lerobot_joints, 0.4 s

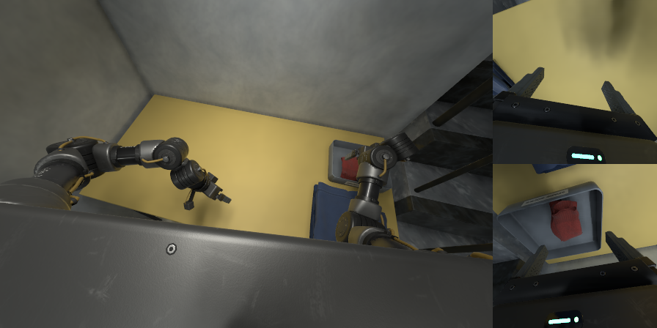R joints 20 5 15 91 39 -93 -47, 551 -442 968, 33 -5 -94, 15 99 0, 110. L joints 48 39 -83 121 -66 -40 123, 353 150 943, 12 -29 -95, 54 82 -18, 110. Torso joints 944. Base. Camera 116 7 1622, 49 5 -87, 11 -99 0
{"right_j1.pos": 19.9, "right_j2.pos": 5.4, "right_j3.pos": 15.4, "right_j4.pos": 91.1, "right_j5.pos": 39.4, "right_j6.pos": -93.1, "right_j7.pos": -46.8, "right_grip.pos": 100, "left_j1.pos": 47.7, "left_j2.pos": 38.6, "left_j3.pos": -83.5, "left_j4.pos": 121.1, "left_j5.pos": -65.6, "left_j6.pos": -40.3, "left_j7.pos": 123.0, "left_grip.pos": 100, "t1.pos": 943.9, "forward.pos": 0.0, "left.pos": 0.0, "turn_left.pos": 0.0}

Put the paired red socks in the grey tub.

{"right_j1.pos": 9.3, "right_j2.pos": 7.6, "right_j3.pos": 2.4, "right_j4.pos": 109.6, "right_j5.pos": 43.3, "right_j6.pos": -96.2, "right_j7.pos": -35.6, "right_grip.pos": 100, "left_j1.pos": 47.7, "left_j2.pos": 38.6, "left_j3.pos": -83.5, "left_j4.pos": 121.1, "left_j5.pos": -65.7, "left_j6.pos": -40.3, "left_j7.pos": 123.1, "left_grip.pos": 100, "t1.pos": 943.9, "forward.pos": 0.0, "left.pos": 0.0, "turn_left.pos": 0.0}
